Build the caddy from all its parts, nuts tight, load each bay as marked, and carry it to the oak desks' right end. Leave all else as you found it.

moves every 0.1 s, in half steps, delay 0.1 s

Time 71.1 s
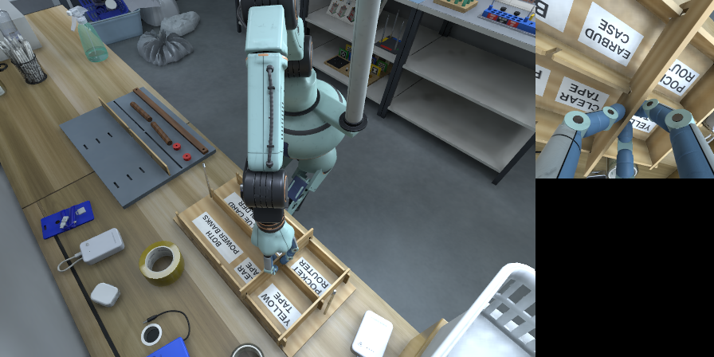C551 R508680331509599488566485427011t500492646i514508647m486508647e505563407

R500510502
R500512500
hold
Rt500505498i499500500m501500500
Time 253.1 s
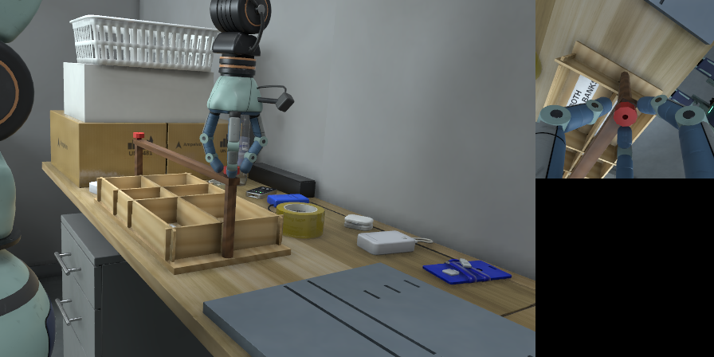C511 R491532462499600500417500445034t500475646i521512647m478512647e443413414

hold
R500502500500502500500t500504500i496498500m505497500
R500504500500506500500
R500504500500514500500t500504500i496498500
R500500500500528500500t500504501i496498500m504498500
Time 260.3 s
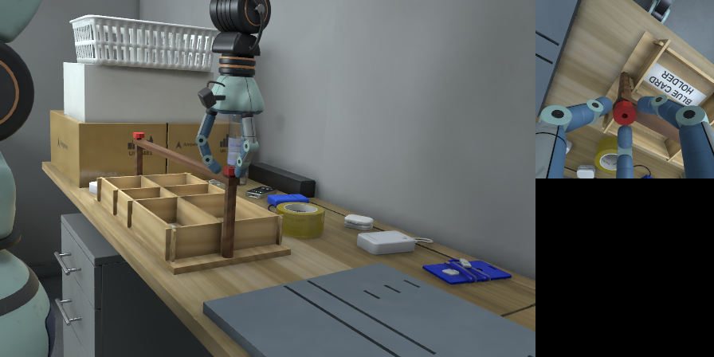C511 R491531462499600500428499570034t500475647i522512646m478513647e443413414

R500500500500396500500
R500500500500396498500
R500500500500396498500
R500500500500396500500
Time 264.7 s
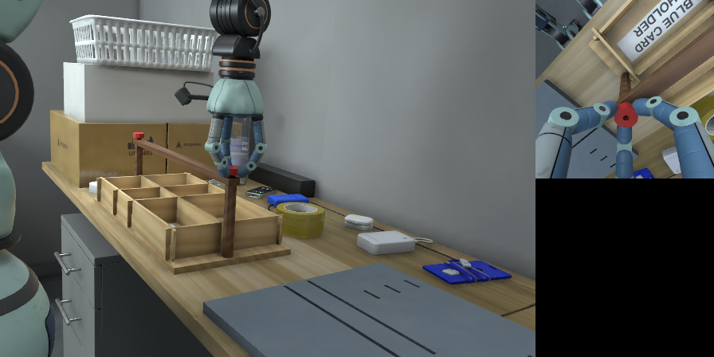C511 R491533461500600500569500572019t500483646i517509646m486508645e444413415

R500498502500552500500
R500498502500552500500
R500498502500550500500
R500498502500550500500i469483477m529486480
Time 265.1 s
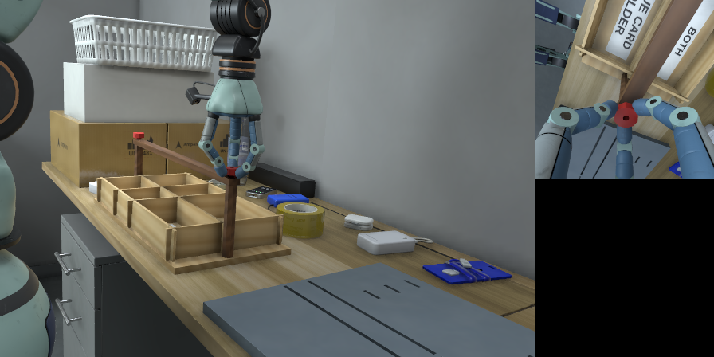C511 R491533461500600500591500541019t500483646i517509646m486508646e444413415

R500498502500552500500
R500498502500552500500
R500498500500550500500
R500498500500550500500
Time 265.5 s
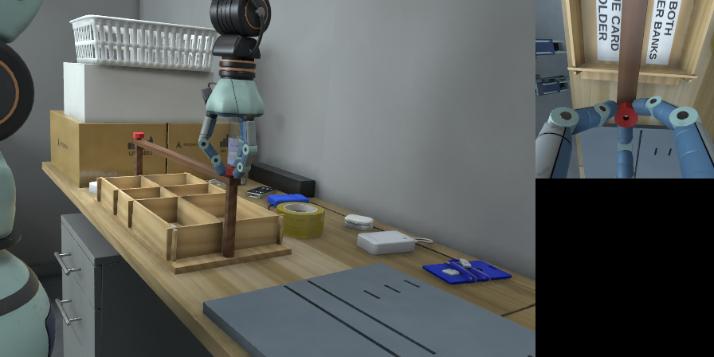C511 R491533462500600500600500503019t500483646i517508646m486509646e444413415

R500498500500552500500t501521488i471486480m525486483
R500498500500552500500t501516491i476490486m519489489
R500498500500552500500t501517491i475489485
R500498500500552500500t501519489i472488482m522487486
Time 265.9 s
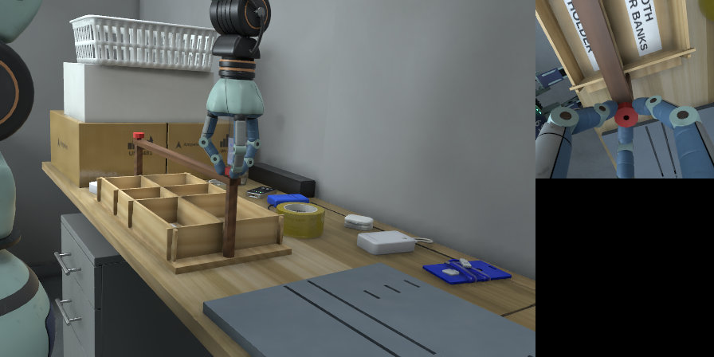C511 R491533462500600500594500466019t500483646i518508646m486509646e444413415

R500498500500552500500t501522488i470486479m525485483
R500498500500552500500t501524486i467485476m527484480
R502498500500552500500t501524486
R502498500500552500500t501524486i467486477m526483481
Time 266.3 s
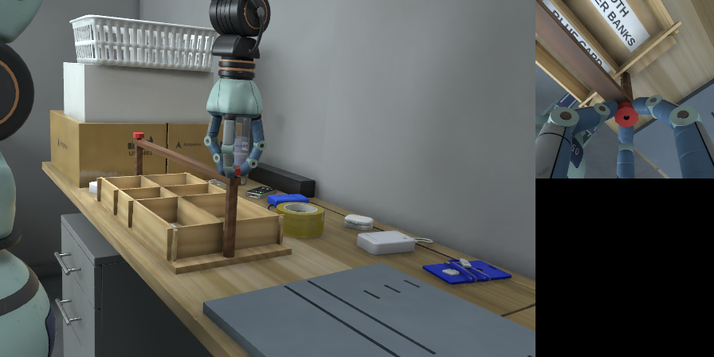C511 R491533462500600500574500433019t500483646i518507646m487509646e444413415

R500498498500548500500t501524486
R500498498500536500500
R502498498500526500500t501524485i465489476m523481481
R502498498500520500500
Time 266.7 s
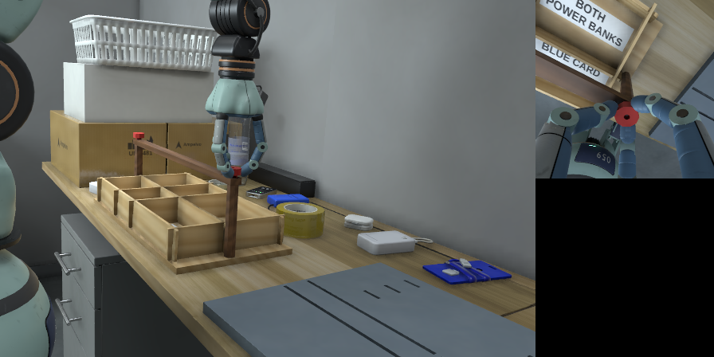C511 R491533462500600500550501414019t500483646i520505646m489511645e444413415

R500498498500516500500t501524486i463491476m522478482
R500496498500516500500t501523486i464492477m522477481
R500496498500520500500t501523486i464493476m522476480
R500498500500532500500t501523486i465494477m523475479
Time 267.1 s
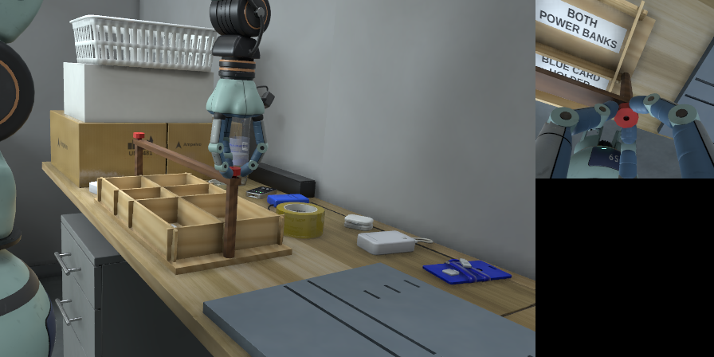C511 R491533462500600500538501408018t500484645i518504645m488513646e444413415

R500498500500542500500t502523486i464495477m523474479
R500496500500536500500t502522487m522473479
R500496498500524500500t502522487i464496477m522472479
R500498498500520500500t502522487i464497477
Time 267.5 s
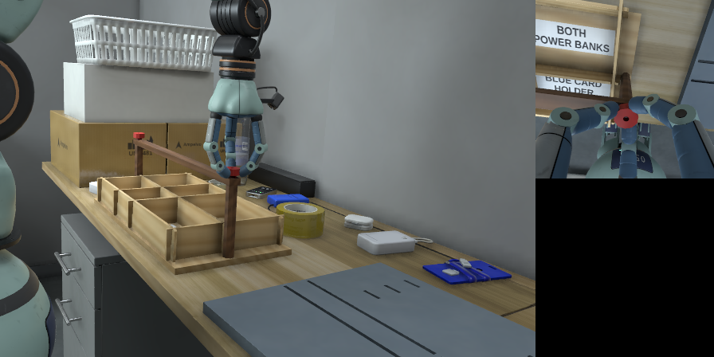C511 R491533462499600500514500401018t500484645i517504645m488513646e444413415

R500500500500496500500t502522487i464498477m522471478
Rt502522487i463498477
Rt502522487m522470478
Rt502522487i464498477
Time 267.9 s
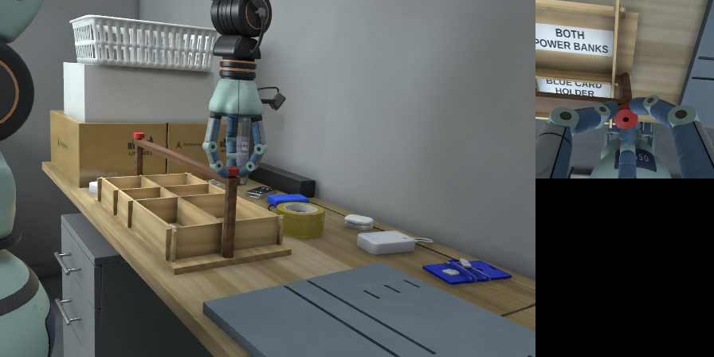C511 R491533462499600500515500401018t500484645i516505645m486512646e444413415

Rt502522487
R498500500500504500500t502522487i463499477m522470477
R498500500500512500500t502522487m522469477
R498500500500518500500t502522487
Rt502522487
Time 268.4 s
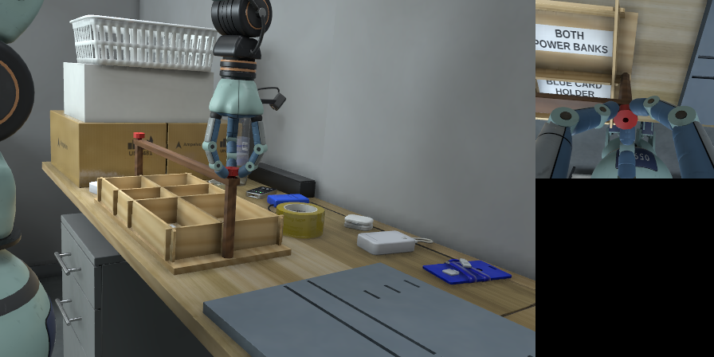C511 R491533462499600500511500401018t500484645i515506645m485512646e444413415

Rt502522487i464498477
Rt502522487i464499477
Rt502521487m524469476
R500498500502504498500t502521488
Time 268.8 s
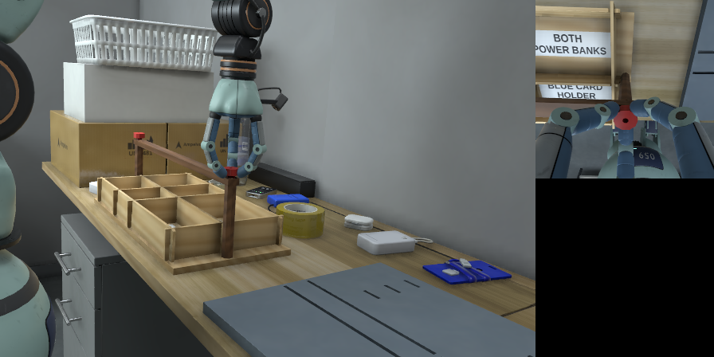C511 R491533462499600500508500400018t500485645i515507645m483511647e444413415

R500498500502510498500t502521488m525471476
R498498500500518500500t502520488i470493479m531478476
R498498500500516500500t502518489i476488482m537488477
R500498502t502517490i476487482m537489477
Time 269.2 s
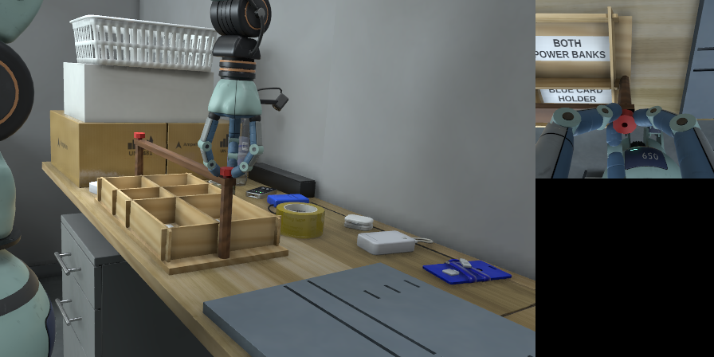C511 R491533462499600500501500400019t500488644i507515643m476499646e444413415

Rt501517490i476486482m538490477
Rt501517490i476485481m539491476
Rt501515492i478486484m536489478
R502496500500498498500t500507497i489493494m517495493
R502496500500490498500t500499500i500501500m499500500
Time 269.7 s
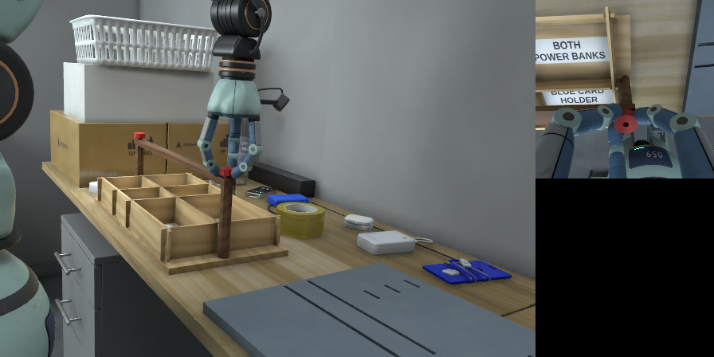C511 R491533462499600500500500400019t500488644i509514644m476500647e444413415

R502494500502472498500t500498500i502502500m498502500
R500496500502452500500t500496500i504502500m496503500
R500498498500440500500t500489501i510502501m495507500
R500500498500436500500t500486501i511500502m499512500
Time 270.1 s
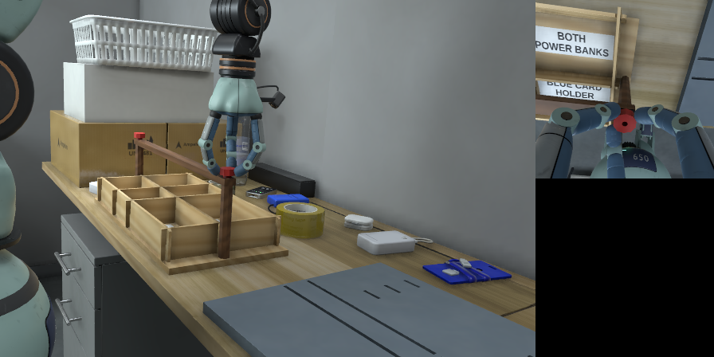C511 R491532462499600500526501403026t500484645i511516644m472501647e444413415

R500500500500434500500t500489502i510498502m502511500
R500500500500434500500t500495501m504507500
R500500500500454500500t500499501i504499501m503503500
R500500500500480500500i502499501
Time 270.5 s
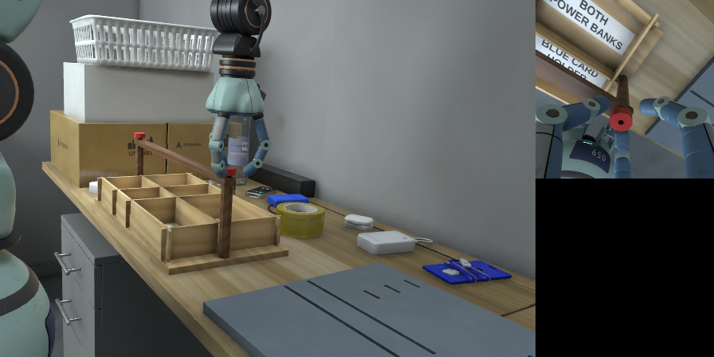C511 R491532462499600500567501426040t500472646i522515646m474513647e444413415

Rm501501500
hold
hold
R495502497
R489502492
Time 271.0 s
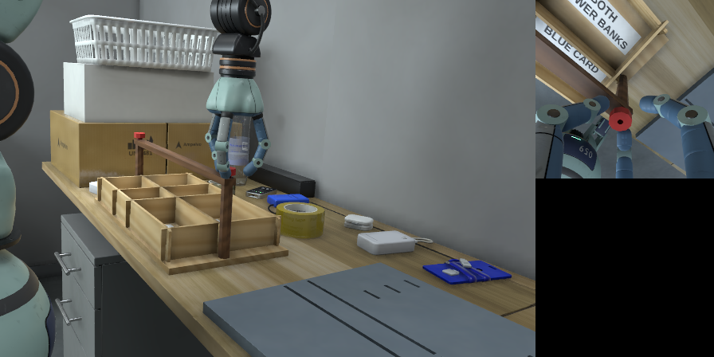C511 R491532462499600500570500429040t500472647i524514647m475514647e444413415

R489502492i501500500
hold
hold
Rt500502500i497498500m502499500
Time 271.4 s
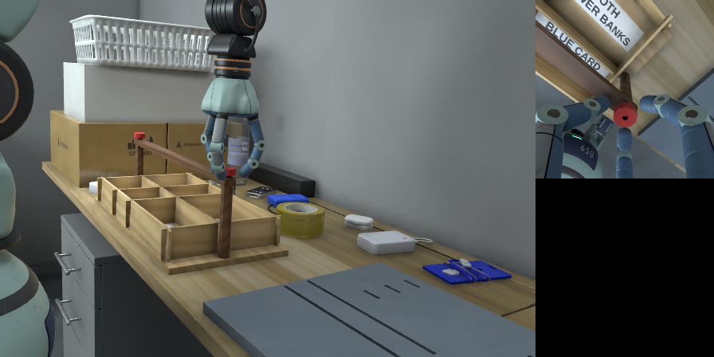C511 R489532460499600500570500429040t500472647i524514647m475514647e443412414

Rt500510500i492495500m509495500
Rt500508497i489494496m511494496
Rt500505500i494497500m505498500
Rt500504500i496498500m504498500
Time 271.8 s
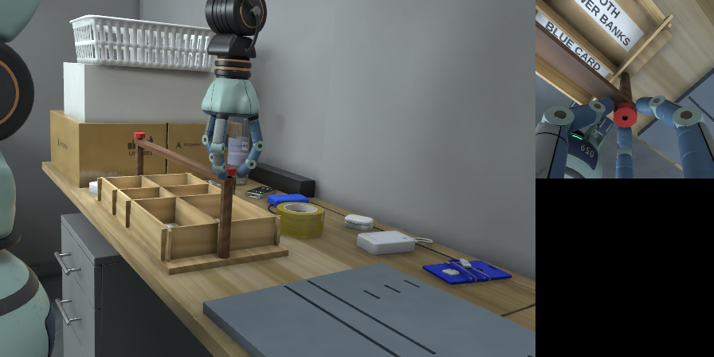C511 R489532460499600500570500429024t500479645i517510646m483509645e443412414

Rt500504499i494497497m505497498
Rt500513493i481489488m518490489
R500500500t500522487i471483479m527484480
Rt500519489i474485482m524486483
